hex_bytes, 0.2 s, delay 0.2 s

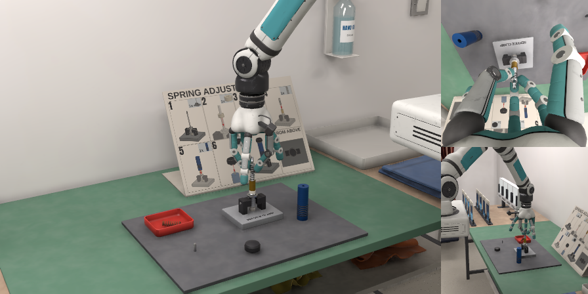R 67 509 1328, 0 100 0, -85 0 53, 11, tips 0 -14 147, 90 -29 145, 8 10 147, -8 11 148, -89 -29 145. Camera 1417, -1 33 94, 100 2 0

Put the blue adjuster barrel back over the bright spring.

800802793800800800CE28007AF80589C7CC79882E8498017D283D80174A7C0798
